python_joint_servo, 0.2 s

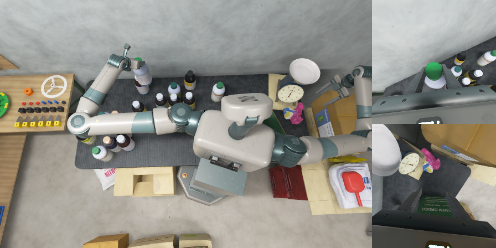R joints 59 63 -49 88 86 -104 -103, 567 -500 1157, -10 14 -98, -84 -55 0, 80. L joints 84 118 -83 124 86 -51 11, 400 637 1263, 63 3 -78, 4 -100 -1, 53. Torso joints 929. Base. Camera -216 107 2279, 30 12 -95, 32 -95 -2
right.servo_j([1.023, 1.104, -0.848, 1.533, 1.495, -1.822, -1.797])
right.gripper.move(0.080)
left.servo_j([1.467, 2.065, -1.454, 2.171, 1.501, -0.892, 0.187])
left.gripper.move(0.053)
torso.move(0.929)
base.move(0.000, 0.000, 0.000)

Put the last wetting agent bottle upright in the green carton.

right.servo_j([1.027, 1.105, -0.849, 1.532, 1.498, -1.824, -1.797])
left.servo_j([1.454, 1.956, -1.390, 2.247, 1.490, -0.930, 0.242])
left.gripper.move(0.043)
torso.move(0.927)
